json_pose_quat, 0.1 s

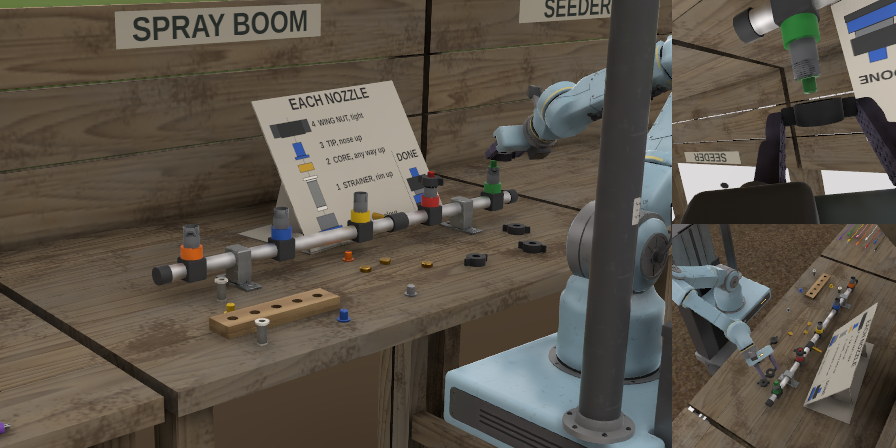R 555 -362 973, 78 -27 -56, 32 95 0, 53. Base. Camera -745 1193 1375, 74 -62 -27, -64 -77 1
{"arm": {"position": [0.555, -0.362, 0.973], "rotation": [0.460, 0.146, 0.872, -0.076], "gripper": 0.053}, "base": [0.000, 0.000, 0.000]}

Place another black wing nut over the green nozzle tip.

{"arm": {"position": [0.570, -0.367, 0.971], "gripper": 0.043}}
